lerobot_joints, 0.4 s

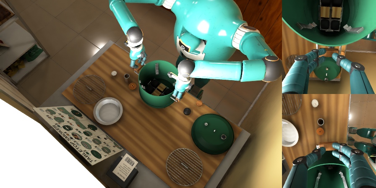R joints 114 59 -81 103 111 -89 -115, 437 -122 1083, 0 0 -100, -100 -5 0, 16, tips 0 -17 145, 12 16 146, -12 16 147. L joints 130 65 -103 108 -60 78 -116, 424 156 1082, 0 1 -100, -100 -6 0, 15, tips 0 17 145, 12 -16 147, -12 -16 147. Torso joints 473. Base. Camera 863 375 2087, -27 -33 -90, -68 73 -6
{"right_j1.pos": 114.4, "right_j2.pos": 59.5, "right_j3.pos": -81.1, "right_j4.pos": 103.0, "right_j5.pos": 111.3, "right_j6.pos": -89.4, "right_j7.pos": -115.4, "right_grip.pos": 13, "right_thumb_x.pos": 0.0, "right_thumb_y.pos": -17.2, "right_thumb_z.pos": 145.0, "right_index_x.pos": 11.5, "right_index_y.pos": 16.1, "right_index_z.pos": 146.4, "right_middle_x.pos": -11.5, "right_middle_y.pos": 15.7, "right_middle_z.pos": 146.5, "left_j1.pos": 130.1, "left_j2.pos": 65.0, "left_j3.pos": -103.3, "left_j4.pos": 107.8, "left_j5.pos": -60.5, "left_j6.pos": 78.3, "left_j7.pos": -115.9, "left_grip.pos": 12, "left_thumb_x.pos": 0.0, "left_thumb_y.pos": 16.7, "left_thumb_z.pos": 145.3, "left_index_x.pos": 11.5, "left_index_y.pos": -15.7, "left_index_z.pos": 146.7, "left_middle_x.pos": -11.5, "left_middle_y.pos": -15.7, "left_middle_z.pos": 146.8, "t1.pos": 472.5, "forward.pos": 0.0, "left.pos": 0.0, "turn_left.pos": 0.0}

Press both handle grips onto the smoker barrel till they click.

{"right_j1.pos": 113.1, "right_j2.pos": 59.1, "right_j3.pos": -81.4, "right_j4.pos": 103.5, "right_j5.pos": 110.1, "right_j6.pos": -88.3, "right_j7.pos": -115.2, "right_grip.pos": 13, "right_thumb_x.pos": 0.0, "right_thumb_y.pos": -17.5, "right_thumb_z.pos": 145.1, "right_index_x.pos": 11.5, "right_index_y.pos": 16.5, "right_index_z.pos": 146.5, "right_middle_x.pos": -11.5, "right_middle_y.pos": 15.5, "right_middle_z.pos": 146.4, "left_j1.pos": 128.8, "left_j2.pos": 64.7, "left_j3.pos": -103.5, "left_j4.pos": 108.2, "left_j5.pos": -61.7, "left_j6.pos": 77.0, "left_j7.pos": -115.5, "left_grip.pos": 12, "left_thumb_x.pos": 0.0, "left_thumb_y.pos": 17.0, "left_thumb_z.pos": 145.4, "left_index_x.pos": 11.5, "left_index_y.pos": -16.4, "left_index_z.pos": 146.6, "left_middle_x.pos": -11.5, "left_middle_y.pos": -16.0, "left_middle_z.pos": 146.9, "t1.pos": 472.0, "forward.pos": 0.0, "left.pos": 0.0, "turn_left.pos": 0.0}
